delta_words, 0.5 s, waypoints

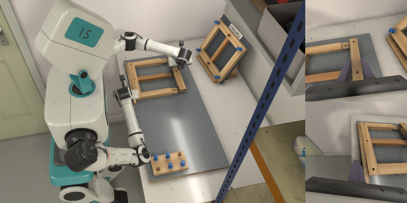R -138 1209 1060, -2 77 64, 100 -1 3, 0. L 133 1180 1257, -11 83 54, 98 0 20, 36. Base. Camera 1230, 0 77 64, 100 0 0

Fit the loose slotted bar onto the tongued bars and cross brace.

R right 9 away 1 tipaway 0 L left 18 down 14 near 3 tipaway 0 close 10 B500500500
